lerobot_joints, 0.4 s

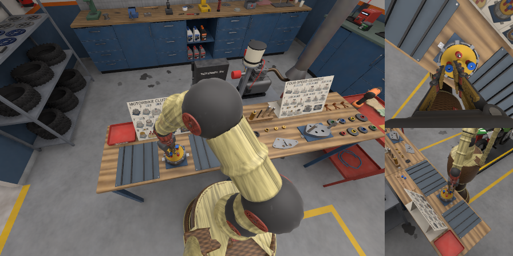R joints -32 5 39 105 0 31 170, 419 242 122, 0 0 -100, 67 -75 0, 21. Torso joints 321. Base. Camera 44 180 926, 55 -11 -83, -20 -98 0
{"j1.pos": -31.7, "j2.pos": 4.7, "j3.pos": 39.1, "j4.pos": 105.0, "j5.pos": 0.3, "j6.pos": 30.7, "j7.pos": 169.6, "grip.pos": 16, "t1.pos": 321.3, "forward.pos": 0.0, "left.pos": 0.0, "turn_left.pos": 0.0}

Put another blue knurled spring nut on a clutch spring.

{"j1.pos": -31.7, "j2.pos": 4.9, "j3.pos": 39.1, "j4.pos": 104.8, "j5.pos": 0.2, "j6.pos": 30.8, "j7.pos": 169.2, "grip.pos": 27, "t1.pos": 321.3, "forward.pos": 0.0, "left.pos": 0.0, "turn_left.pos": 0.0}
